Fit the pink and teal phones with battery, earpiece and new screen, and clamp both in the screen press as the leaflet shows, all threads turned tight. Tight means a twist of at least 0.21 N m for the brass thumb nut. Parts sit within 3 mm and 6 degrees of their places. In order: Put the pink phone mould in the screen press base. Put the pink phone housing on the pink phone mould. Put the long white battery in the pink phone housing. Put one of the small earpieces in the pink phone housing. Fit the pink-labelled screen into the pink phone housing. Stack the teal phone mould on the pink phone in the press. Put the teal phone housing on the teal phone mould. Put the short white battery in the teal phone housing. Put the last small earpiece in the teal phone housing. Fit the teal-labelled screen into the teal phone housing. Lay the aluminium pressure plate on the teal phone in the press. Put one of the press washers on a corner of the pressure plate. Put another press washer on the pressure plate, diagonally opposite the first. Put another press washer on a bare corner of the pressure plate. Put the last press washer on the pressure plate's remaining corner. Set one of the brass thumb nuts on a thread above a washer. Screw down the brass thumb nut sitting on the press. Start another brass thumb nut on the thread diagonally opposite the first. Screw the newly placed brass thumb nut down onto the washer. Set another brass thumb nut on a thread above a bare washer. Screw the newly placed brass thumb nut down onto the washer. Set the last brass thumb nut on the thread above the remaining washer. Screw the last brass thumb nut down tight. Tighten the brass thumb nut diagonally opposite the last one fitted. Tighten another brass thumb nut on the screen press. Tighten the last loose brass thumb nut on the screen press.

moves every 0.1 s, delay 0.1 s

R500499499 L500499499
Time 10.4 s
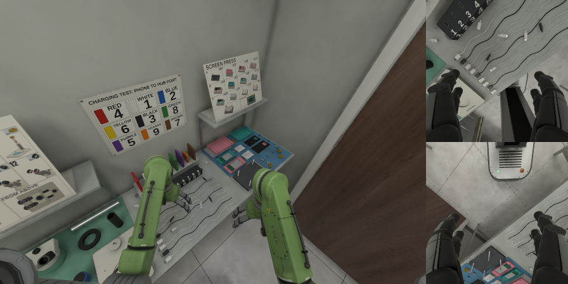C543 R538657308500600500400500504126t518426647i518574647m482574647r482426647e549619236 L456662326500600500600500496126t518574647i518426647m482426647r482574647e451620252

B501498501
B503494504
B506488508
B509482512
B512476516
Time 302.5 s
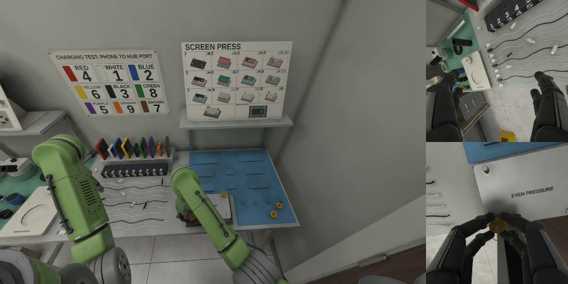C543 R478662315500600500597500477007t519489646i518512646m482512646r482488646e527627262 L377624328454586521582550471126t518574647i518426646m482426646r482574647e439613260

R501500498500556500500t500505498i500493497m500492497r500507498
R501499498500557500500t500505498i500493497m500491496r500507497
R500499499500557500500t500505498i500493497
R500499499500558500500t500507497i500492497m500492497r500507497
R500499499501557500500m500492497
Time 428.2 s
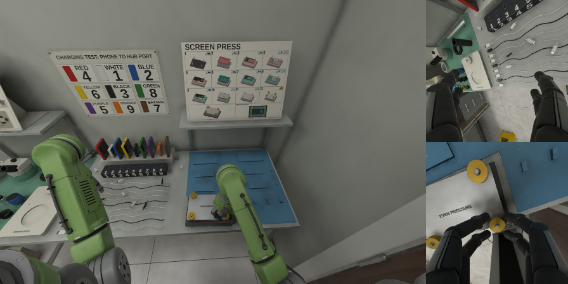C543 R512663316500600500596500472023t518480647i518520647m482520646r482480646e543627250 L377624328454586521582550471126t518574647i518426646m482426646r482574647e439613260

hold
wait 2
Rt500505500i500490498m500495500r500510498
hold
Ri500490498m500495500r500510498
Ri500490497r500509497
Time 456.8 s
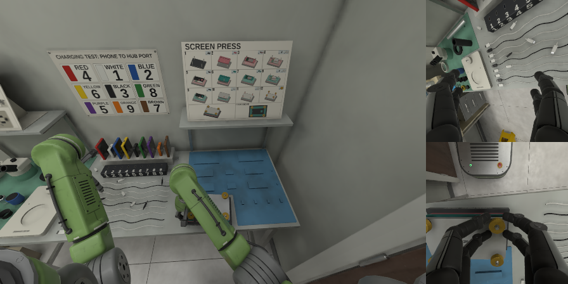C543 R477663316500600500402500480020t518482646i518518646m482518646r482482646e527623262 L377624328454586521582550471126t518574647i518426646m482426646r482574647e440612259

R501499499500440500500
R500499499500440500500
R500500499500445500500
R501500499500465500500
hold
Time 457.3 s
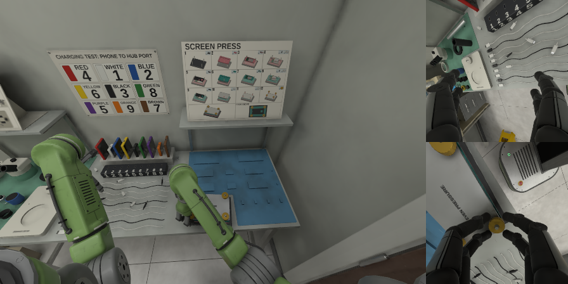C543 R477663316500600500460500409020t518482646i518518646m482518646r482482646e526627263 L377624328454586521582550471126t518574647i518426646m482426646r482574647e440612259

R501499499500498500500
Re505479494
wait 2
Rt500503500i500494501m500497500r500505501
Ri500490497r500510497
Rt500503500i500489497r500511497
Ri500489495r500511496
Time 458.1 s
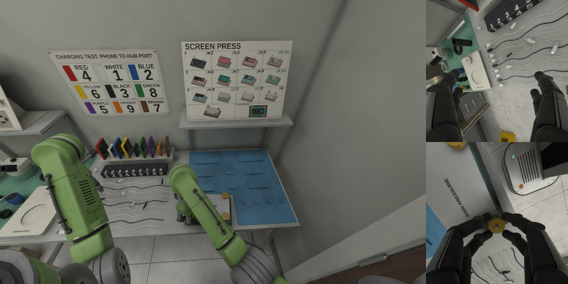C543 R477663316500600500461500408011t518484646i518511646m482516646r482488645e526627263 L377624328454586521582550471126t518574647i518426646m482426646r482574647e440612259

Ri500489495r500510496
Ri500488494r500510496
hold
Ri500488494
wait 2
R501499499501507500500
R501499499500513500500
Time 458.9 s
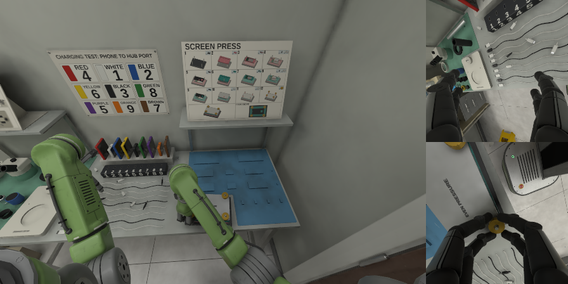C543 R477663316500600500460500408007t518485646i518508644m482515646r482491644e526627263 L377624328454586521582550471126t518574647i518426646m482426646r482574647e440612259

R501499499500513500500e501492499 Le500501500
R501499500500509500500
hold
R501498499i500493496r500505498
Rr500504498
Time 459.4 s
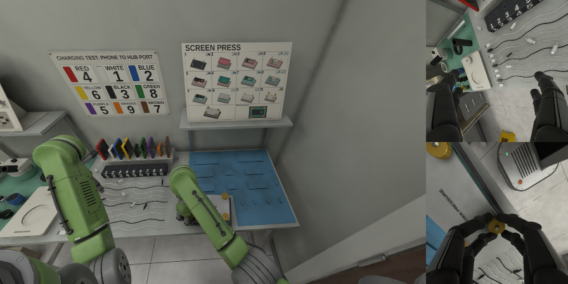C543 R477664316501600500445500416005t518485646i518506643m482515646r482493644e526626263 L377625328454586521582550471126t518574647i518426646m482426646r482574647e440613259

Ri500493497
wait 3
R501498499
hold
hold
R501498499500508500500
R501498499500514500500
R501498499500513500500
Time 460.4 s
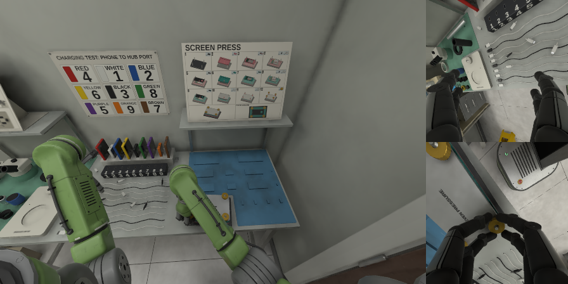C543 R477664316501600500440500420004t518485646i518506643m482515646r482493644e526625262 L377625328454586521582550471126t518574647i518426646m482426646r482574647e440613259

R501498499500509500500
hold
R501498499501502500500
Ri500498498r500501499
hold
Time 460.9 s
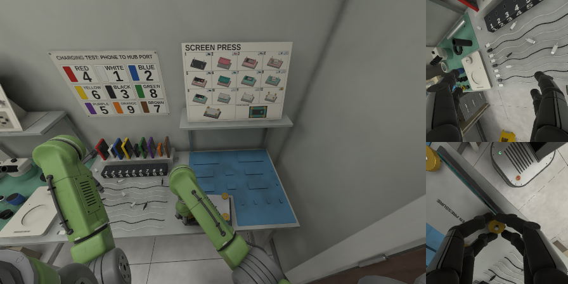C543 R477664316501600500432501427003t518485646i518505643m482515646r482494644e527625262 L377625328454586521582550471126t518574647i518426646m482426646r482574647e440613259

R501497499500502501500i500498499
R501497499500508501500r500501500
R501497499500514500500
R501497499500513500500
R501498499500510500500
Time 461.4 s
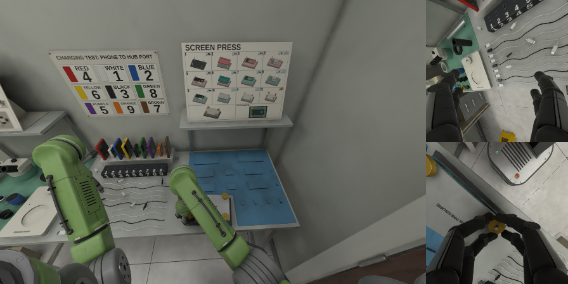C543 R477664316501600500423500436003t518485646i518505643m482515646r482494644e527624262 L377625328454586521582550471126t518574647i518426646m482426646r482574647e440613259

hold
hold
R501498499500508500500
R501498499500515500500
R501498499500514500500
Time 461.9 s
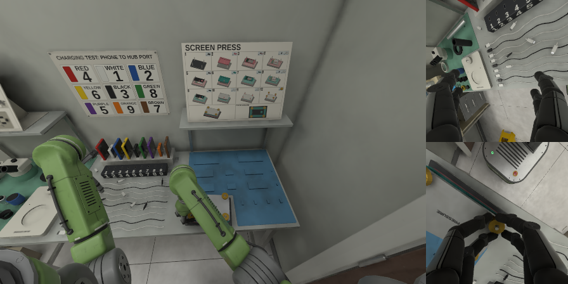C543 R477664316501600500416500446003t518485646i518505643m482515646r482494644e527623262 L377625328454586521582550471126t518574647i518426646m482426646r482574647e440613259

R501498499500510500500
hold
hold
R501497499501508500500
R501497499501515500500i500499499
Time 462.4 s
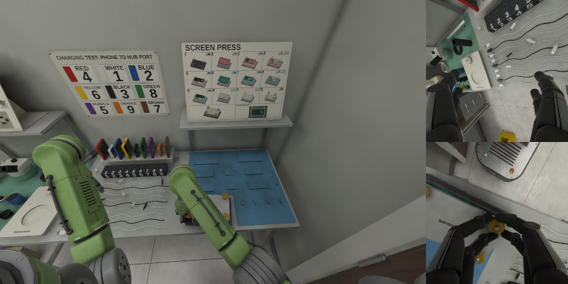C543 R477664316501600499410500456003t518485646i518505643m482515646r482494644e527622262 L377625328454586521582550471126t518574647i518426646m482426646r482574647e440613259

R501498499500515501500
R501497499500510501500
R501497499500505500500
hold
hold
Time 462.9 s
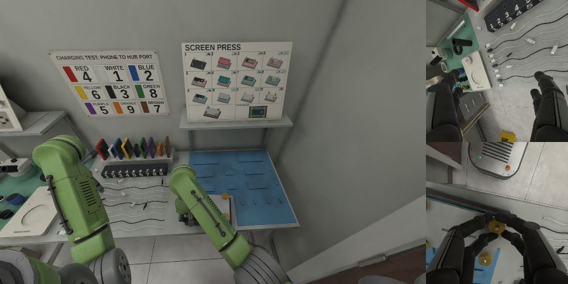C543 R477664316501600499404500472003t518485646i518505643m482515646r482494644e527621261 L377625328454586521582550471126t518574647i518426646m482426646r482574647e440613259

R501497499501499500500
R501497499501498500500
R501498499500497500500
R501498499500496500500
hold
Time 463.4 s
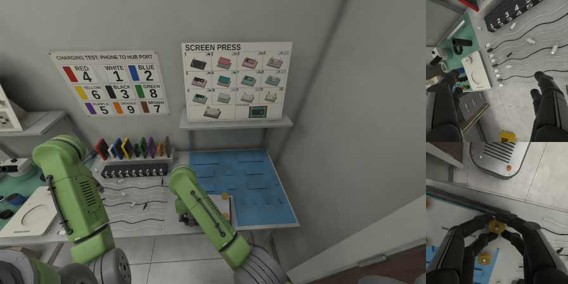C543 R477664316501600500406501467004t518485646i518505644m482515646r482494644e527622262 L377625328454586521582550471126t518574647i518426646m482426646r482574647e440613259

hold
Rt500494500i500507500m500506500r500493500
Ri500506499r500494499
hold
Rt500498500i500506499r500495499
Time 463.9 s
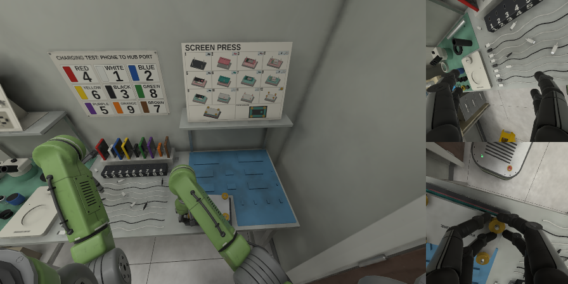C543 R477664316501600500406501466012t518480647i518509643m482520646r482489643e527622262 L377625328454586521582550471126t518574647i518426646m482426646r482574647e440613259

Ri500507500r500494499
Ri500508501r500492500
Ri500509503r500491503
Ri500505503r500496503
hold
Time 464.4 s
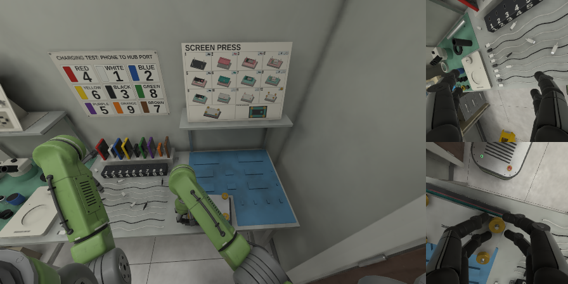C543 R477663316501600500406501466025t518479647i518520644m482521646r482479644e527621262 L377625328454586521582550471126t518574647i518426646m482426646r482574647e440613259

Ri500501501r500500501
Ri500500501r500500501
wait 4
R501500499
hold
hold
hold
Rt500506500i500490498m500494500r500510498
hold
Ri500491498r500510498
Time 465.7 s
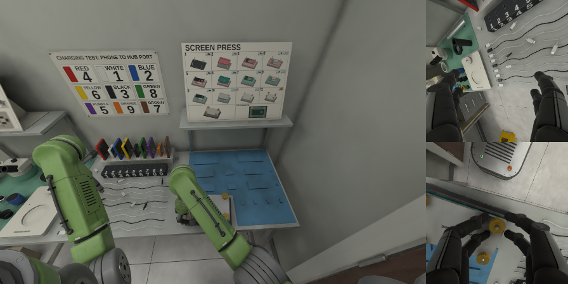C543 R477664316501600500406501466019t518482647i518517646m482519646r482483646e527622262 L377625328454586521582550471126t518574647i518426646m482426646r482574647e440613259

Rt500502500i500491498r500509498
Ri500491498r500509498
Ri500491498r500509497
Ri500491497
Rr500508497
Ri500493497
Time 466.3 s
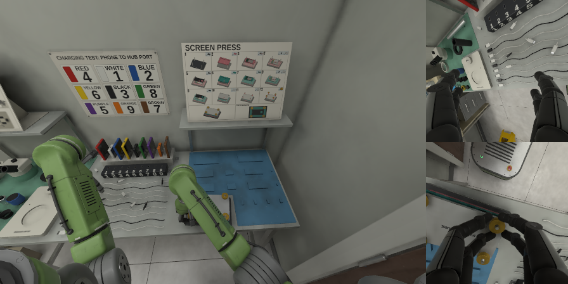C543 R477664316501600500406501467008t518485647i518509645m482515646r482490645e527622262 L377625328454586521582550471126t518574647i518426646m482426646r482574647e440613259

hold
Rr501507497
hold
R501499499500502501500
R501499499500514501500
R500500499500524500500
R500499499500521500500
R501499499500512500500
R501499499500505500500i500496498
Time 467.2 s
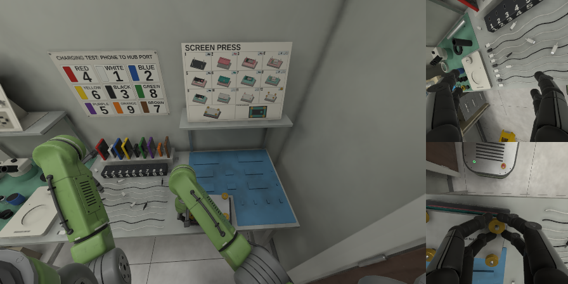C543 R477664316500600500400500493006t518485647i518507644m482515646r482492644e527620261 L377625328454586521582550471126t518574647i518426646m482426646r482574647e440613259

R501499499500502500500r500503498
Ri500497499r500503499
Ri500498499
R501499499500502500500r500502499
R501499499500514500500
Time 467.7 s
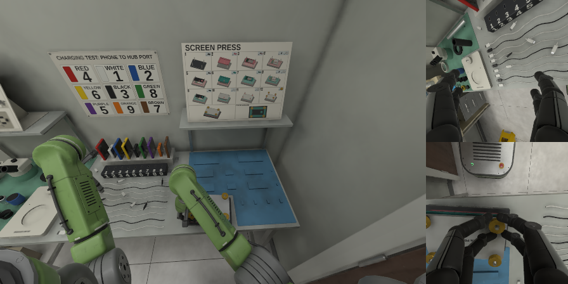C543 R477664316500600499400500497006t518485647i518507644m482515646r482492644e527620261 L377625328454586521582550471126t518574647i518426646m482426646r482574647e440613259

R501499499500525500500
R501499499501522500500
R501498499501513500500
Ri500501500r500499500
Rr500498500
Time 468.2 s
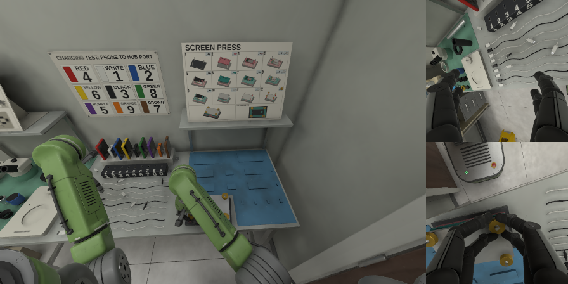C543 R477664316501600500403501524003t518485647i518505643m482515646r482495643e528618261 L377625328454586521582550471126t518574647i518426646m482426646r482574647e440613259

hold
Ri500502501r500498501
hold
hold
R501497499
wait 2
R501497499500510500500
R501497499500517500500
R501497499500516501500
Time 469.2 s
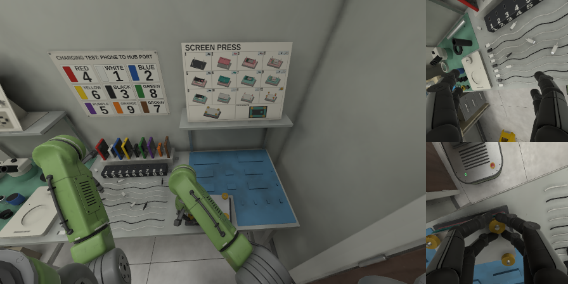C543 R477664316501600499406501535004t518485647i518505643m482515646r482495643e528617261 L377625328454586521582550471126t518574647i518426646m482426646r482574647e440613259

R501497499500511501500
R501497499500506500500
hold
hold
R501496499501500500500
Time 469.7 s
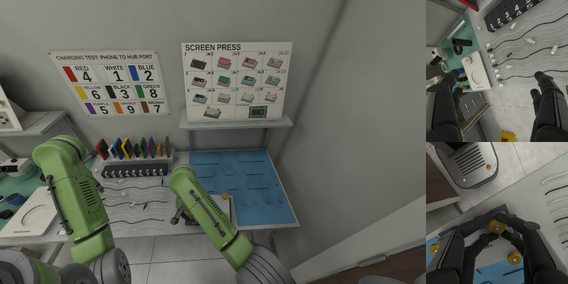C543 R477664316500600499409501542003t518485647i518504643m482515646r482495643e528617261 L377625328454586521582550471126t518574647i518426646m482426646r482574647e440613259

R501496499501498500500
R501497499500497500500r500498500
R501497499500498501500i500501500r500499500
R501497499500499501500
hold
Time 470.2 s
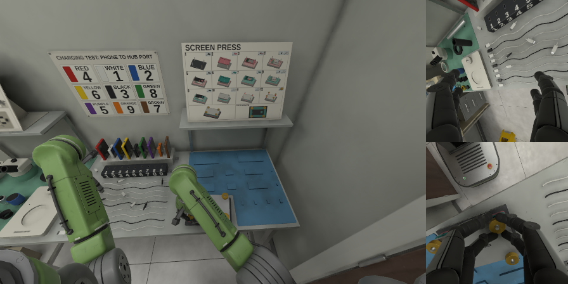C543 R477664316500600500407500537004t518485647i518505644m482515646r482494644e528617260 L377625328454586521582550471126t518574647i518426646m482426646r482574647e440613259

hold
Rt500494500i500507501m500506501r500493501
Ri500506499r500494499
hold
Rt500498500i500506499m500503500r500494499
Ri500506500r500494499
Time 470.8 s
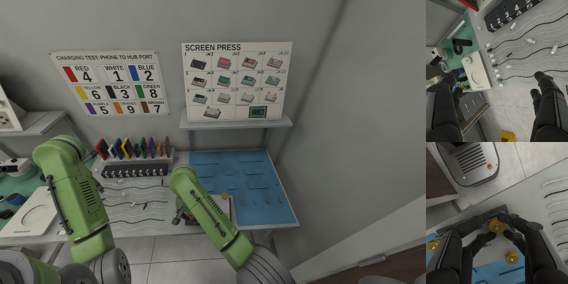C543 R477663316500600500407500537015t518480647i518510643m482520647r482488643e528617261 L377625328454586521582550471126t518574647i518426646m482426646r482574647e440613259

Ri500508501r500492501
Ri500510503r500491503
Ri500507503r500495503
hold
hold
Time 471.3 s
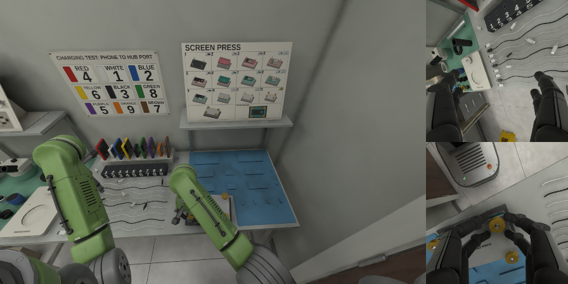C543 R477663316500600500407500538026t518479647i518521646m482521647r482479646e528617261 L377625328454586521582550471126t518574647i518426646m482426646r482574647e440613259

Ri500500501r500500501
hold
R501501499
hold
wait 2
R501495499500499500500t500501500i500499500m500499500r500501500
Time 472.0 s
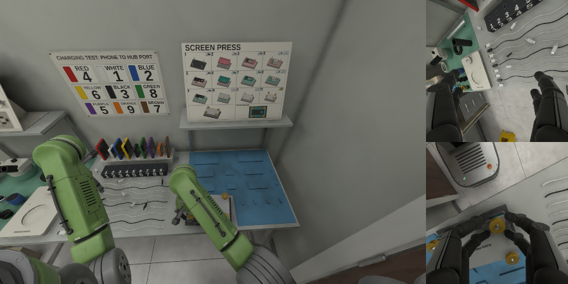C543 R477664316500600500407500538026t518479647i518521647m482521647r482479647e528617261 L377625328454586521582550471126t518574647i518426646m482426646r482574647e440613259

R502489500500496500500
R504485502500488500500
R507484504500480500500m500499500
R510487506500471500500
R511490507501466500500
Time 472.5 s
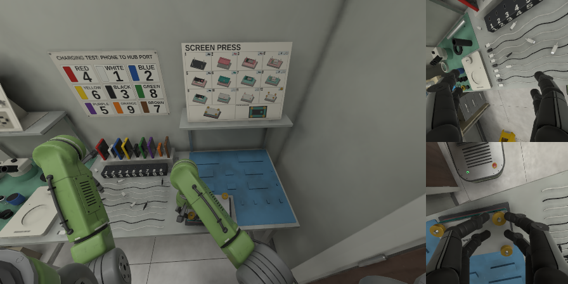C543 R480657318500600500401500511024t518480647i518520647m482520647r482480647e528615262 L377625328454586521582550471126t518574647i518426646m482426646r482574647e440613259

R513492508501464500500
R514493509500463500500
R515494509500463500500
R516495509500464500500
R516496510501463500500
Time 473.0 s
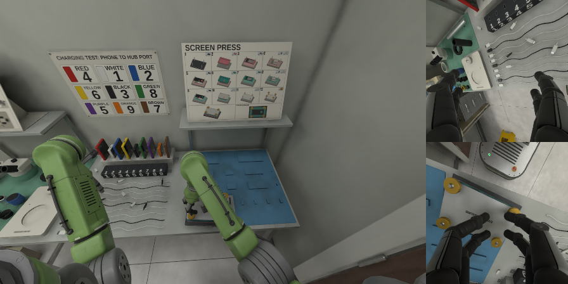C543 R487654323500600500416500446024t518480647i518520647m482520647r482480647e530616264 L377625328454586521582550471126t518574647i518426646m482426646r482574647e440613259

R517496510501463500500
R517496510500463500500
R518498510500464500500
R518499510500464500500
R518499510501463500500
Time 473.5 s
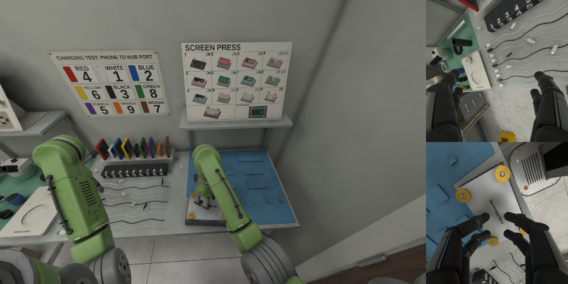C543 R495653329499600500467499405024t518480647i518520647m482520647r482480647e532618267 L377625328454586521582550471126t518574647i518426646m482426646r482574647e440613259

R518499510501463500500
R518500509500463500500
R517501508500463499500
R517501508501463499500
R517501507501464500500
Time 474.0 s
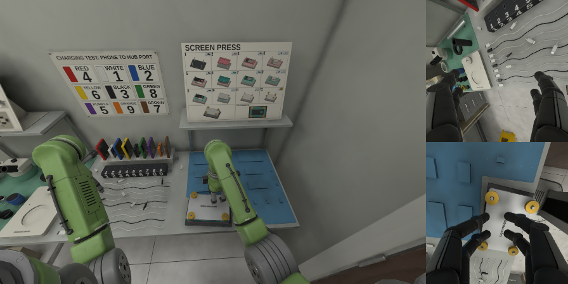C543 R504653334500600500534500406024t518480647i518520647m482520647r482480647e535619269 L377625328454586521582550471126t518574647i518426646m482426646r482574647e439613259

R516501506500464500500
R515502505500463500500
R514502504501464500500
R512505503501468500500
R509507501501474499500
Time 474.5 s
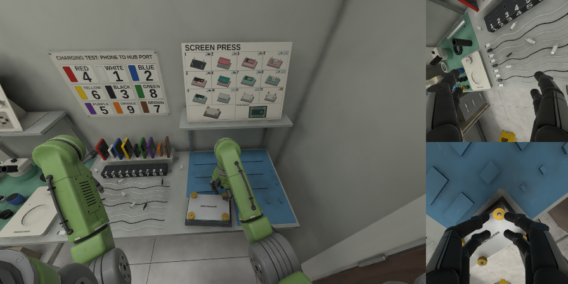C543 R511655337500600500584500445024t518480647i518520647m482520647r482480647e537620270 L377625328454586521582550471126t518574647i518426646m482426646r482574647e439613259

R506508500500483500500
R503507500500492500500
R502505500
R501502499
hold
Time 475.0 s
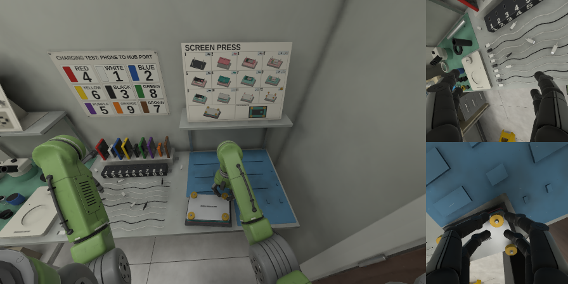C543 R513658338500600500591500459024t518480647i518520647m482520647r482480647e537623270 L377625328454586521582550471126t518574647i518426646m482426646r482574647e439613259

hold
hold
R500502499
R500505499
R500508500
R501509500e501505499
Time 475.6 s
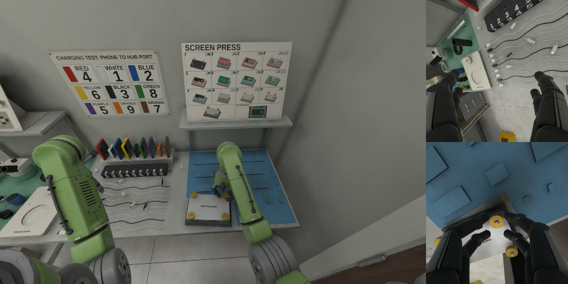C543 R513661338500600500591500459024t518480647i518520647m482520647r482480647e537625270 L377625328454586521582550471126t518574647i518426646m482426646r482574647e439613259

R501508499e501503498
R501506498e501503498
Re500502499
hold
hold
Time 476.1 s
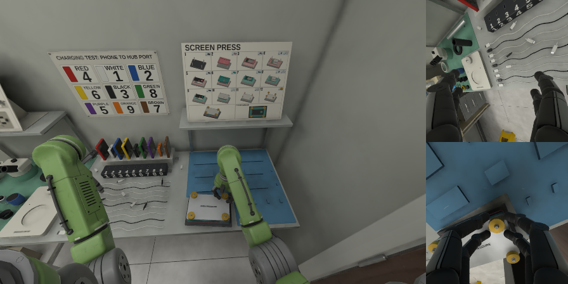C543 R513663338500600500591500459024t518480647i518520647m482520647r482480647e538626270 L377625328454586521582550471126t518574647i518426646m482426646r482574647e439613259

Rt500505500i500490498m500495500r500510498
hold
Ri500490498m500495500r500510498
Ri500490497r500510497
Ri500490497r500510497
Ri500490496r500510496
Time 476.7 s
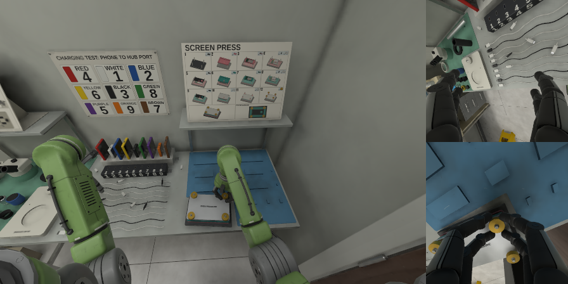C543 R513663338500600500591500459010t518485647i518511645m482515647r482490645e538626270 L377625328454586521582550471126t518574647i518426646m482426646r482574647e439613259

Rr500511495
Rr500512494
hold
hold
R501499499500521500500
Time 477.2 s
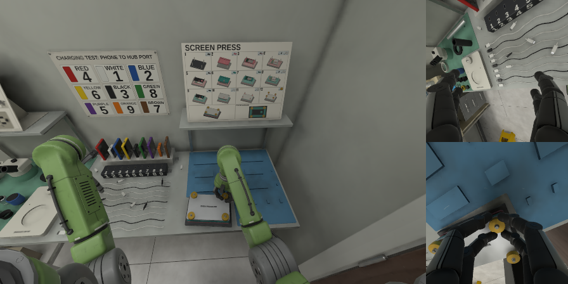C543 R513663338500600500591500459008t518485647i518509644m482514647r482493644e538626269 L377625328454586521582550471126t518574647i518426646m482426646r482574647e440613259

R501499499500543500500
R501499499501552500500
R501499499501553500500
R501499499500553500500
R501499499500554500500r500505497
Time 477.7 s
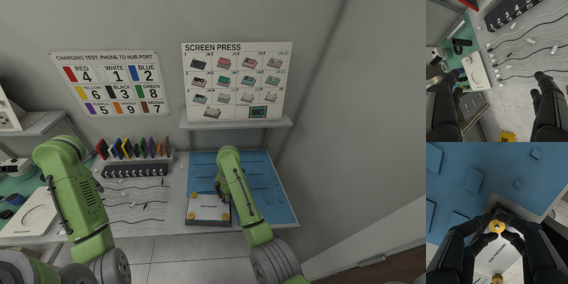C543 R513664338500600500536500407007t518485647i518508644m482514647r482494643e538622268 L377625328454586521582550471126t518574647i518426646m482426646r482574647e440613259

R501499499500554500500i500496498
R501499499500553500500
R501498499500553500500i500497499r500506497
R501498499500550500500
R501499499501535500500
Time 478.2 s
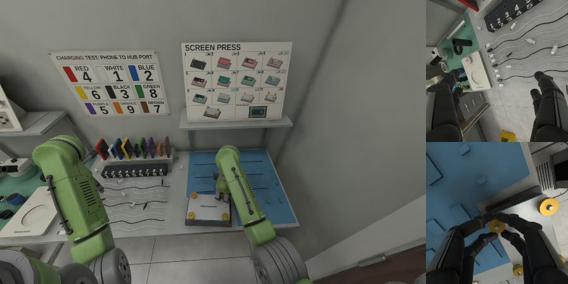C543 R513664338501600500443500418007t518485647i518508644m482514647r482494643e538616267 L377625328454586521582550471126t518574647i518426646m482426646r482574647e440613259

R501499499501517500500
R501498498500506500500
hold
hold
hold
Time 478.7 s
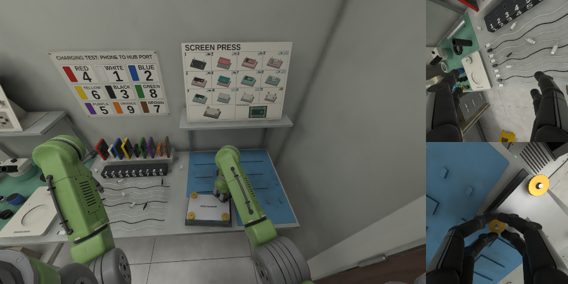C543 R513664338501600500425500434007t518485647i518508644m482514647r482494643e539615267 L377625328454586521582550471126t518574647i518426646m482426646r482574647e440613259

R501499498500518501500
R501499499501536501500
R501499499501544500500
R501498498500542500500e500496501
R501498498500530500500
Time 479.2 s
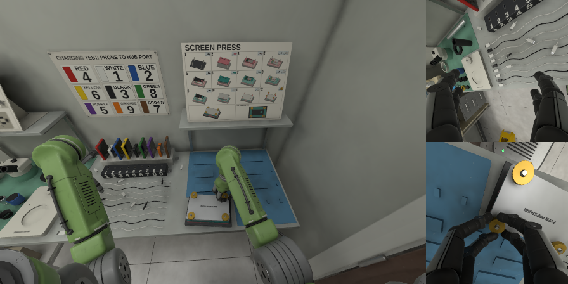C543 R513664338500600500403500477006t518485647i518507644m482514647r482495643e539613266 L377625328454586521582550471126t518574647i518426646m482426646r482574647e439613259

R501499498500515500500
R501498498500505500500
hold
hold
R500498498500521500500e500503501 Le500499501
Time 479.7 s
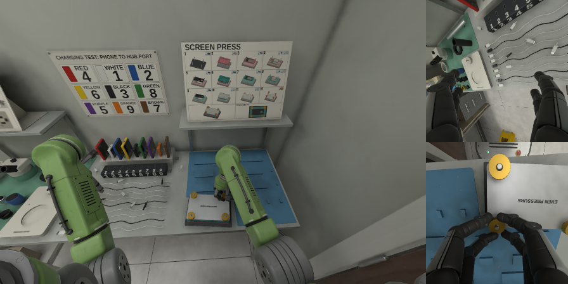C543 R513663338500600500400500497006t518485647i518507644m482514647r482495643e539612266 L377625328454586521582550471126t518574647i518426646m482426646r482574647e439613259

R500498498500538500500r500503498
R501498498500532500500i500498499
R501498498501517500500
hold
R500498498500502500500
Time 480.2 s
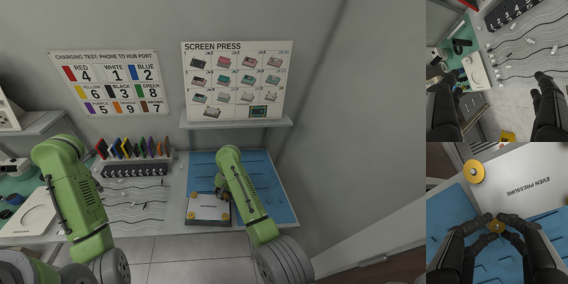C543 R513663338500600500408500538006t518485647i518507644m482514647r482495643e539611266 L377624328454586521582550471126t518574647i518426646m482426646r482574647e439612259

hold
hold
R500498498500520500500
R500498498501538500500
R500498498501532500500
